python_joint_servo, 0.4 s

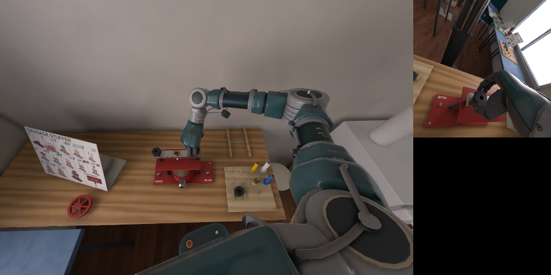R joints 70 42 -87 93 113 -80 -97, 432 -87 282, 1 4 -100, -79 62 2, 28, tips 15 24 124, 24 66 125, 7 68 125, -10 43 56, -22 41 51. Torso joints 899. Base. Camera 121 -28 838, 53 -18 -83, -33 -94 0
arm.servo_j([1.217, 0.737, -1.523, 1.624, 1.967, -1.404, -1.700])
arm.gripper.move(0.028)
arm.move_thumb(0.015, 0.024, 0.124)
arm.move_index(0.024, 0.066, 0.125)
arm.move_middle(0.007, 0.068, 0.125)
arm.move_ring(-0.010, 0.043, 0.056)
arm.move_little(-0.022, 0.041, 0.051)
torso.move(0.899)
base.move(0.000, 0.000, 0.000)

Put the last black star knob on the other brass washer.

arm.servo_j([1.160, 0.975, -1.543, 1.912, 1.719, -0.847, -0.875])
arm.gripper.move(0.013)
arm.move_thumb(0.016, 0.038, 0.121)
arm.move_index(0.023, 0.061, 0.124)
arm.move_middle(0.006, 0.058, 0.121)
arm.move_little(-0.021, 0.041, 0.051)
